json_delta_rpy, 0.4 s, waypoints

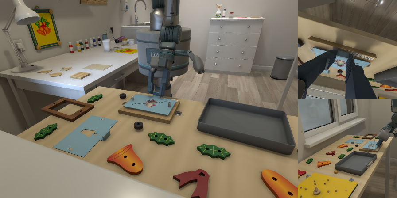R 519 82 40, 53 -9 -84, 16 99 0, 31. Base. Camera 1124 206 340, -85 -24 -47, -25 97 -3

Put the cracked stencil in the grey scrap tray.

{"arm": {"position": {"x": 0.3, "y": 0.7, "z": 37.7}, "rotation": {"roll": 0.0, "pitch": -0.2, "yaw": 0.0}, "grip": 0.01}}
